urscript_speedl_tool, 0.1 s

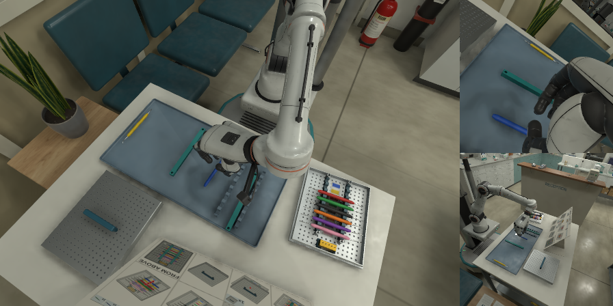R -20 636 297, -11 99 8, -81 -14 57, 2, tips 25 50 155, 26 84 156, 9 62 105, -14 57 94, -30 55 85. Base. Camera 682, 4 88 47, 100 -4 0

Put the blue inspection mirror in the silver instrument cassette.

speedl(in_tool([0.004, -0.010, 0.028, 0.11, -0.02, 0.01]), a=5)
rq_move(251)
set_thumb([0.000, 0.000, 0.000])
set_index([0.000, 0.000, 0.000])
set_middle([0.000, 0.000, 0.000])
set_ring([0.000, 0.000, 0.000])
set_little([0.000, 0.000, 0.000])
set_base([0.000, 0.000, 0.00])
